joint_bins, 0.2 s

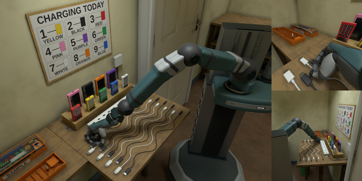R joints 61 63 72 -4 49, 464 -652 -3, 57 -8 -82, -14 -99 0, 7, tips 18 28 106, 19 57 108, 6 43 74. Torso joints 594. Base. Camera 1011 -327 749, -79 -18 -59, -22 98 0

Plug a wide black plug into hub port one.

128 128 128 128 128 0 129 133 126 129 123 125 128 128 125 128 128 128 128
